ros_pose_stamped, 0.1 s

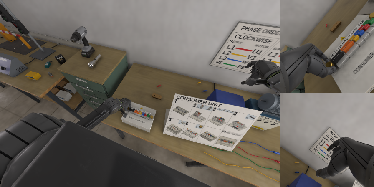R 583 -274 1192, 46 0 -89, 89 0 46, 42, tips 13 2 104, 13 77 105, 5 37 63, -8 34 56, -18 33 50. L 394 231 855, 0 0 -100, -99 16 0, 8, tips 19 -25 105, 13 -53 105, 6 -38 53, -8 -34 48, -18 -34 43. Base. Head 22 55. Camera 119 27 1507, 53 21 -82, 37 -93 0
right_pose: {position: {x: 0.5835, y: -0.2737, z: 1.1925}, orientation: {x: 0.686, y: 0.687, z: 0.170, w: 0.168}}
right_gripper: {position: 0.0420}
right_thumb: {thumb_x: 0.0129, thumb_y: 0.0021, thumb_z: 0.1043}
right_index: {index_x: 0.0128, index_y: 0.0767, index_z: 0.1049}
right_middle: {middle_x: 0.0052, middle_y: 0.0368, middle_z: 0.0627}
right_ring: {ring_x: -0.0079, ring_y: 0.0335, ring_z: 0.0558}
right_little: {little_x: -0.0181, little_y: 0.0330, little_z: 0.0505}
left_pose: {position: {x: 0.3935, y: 0.2311, z: 0.8550}, orientation: {x: -0.647, y: 0.763, z: -0.001, w: 0.001}}
left_gripper: {position: 0.0082}
left_thumb: {thumb_x: 0.0189, thumb_y: -0.0246, thumb_z: 0.1045}
left_index: {index_x: 0.0130, index_y: -0.0533, index_z: 0.1050}
left_middle: {middle_x: 0.0056, middle_y: -0.0376, middle_z: 0.0530}
left_ring: {ring_x: -0.0079, ring_y: -0.0341, ring_z: 0.0479}
left_little: {little_x: -0.0181, little_y: -0.0344, little_z: 0.0430}
base: {forward: 0.0000, left: 0.0000, turn_left: 0.000}
head: {pan: 0.383, tilt: 0.960}

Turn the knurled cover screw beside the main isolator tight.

right_pose: {position: {x: 0.5836, y: -0.2740, z: 1.1924}, orientation: {x: 0.686, y: 0.687, z: 0.171, w: 0.168}}
right_gripper: {position: 0.0416}
right_thumb: {thumb_x: 0.0129, thumb_y: 0.0027, thumb_z: 0.1048}
right_middle: {middle_x: 0.0052, middle_y: 0.0368, middle_z: 0.0628}
right_ring: {ring_x: -0.0079, ring_y: 0.0335, ring_z: 0.0559}
right_little: {little_x: -0.0180, little_y: 0.0330, little_z: 0.0506}
left_pose: {position: {x: 0.3936, y: 0.2311, z: 0.8541}, orientation: {x: -0.646, y: 0.763, z: 0.000, w: 0.001}}
left_gripper: {position: 0.0123}
left_thumb: {thumb_x: 0.0183, thumb_y: -0.0205, thumb_z: 0.1045}
left_index: {index_x: 0.0130, index_y: -0.0575, index_z: 0.1050}
left_ring: {ring_x: -0.0080, ring_y: -0.0341, ring_z: 0.0488}
left_little: {little_x: -0.0178, little_y: -0.0344, little_z: 0.0430}
base: {forward: 0.0000, left: 0.0001, turn_left: 0.000}
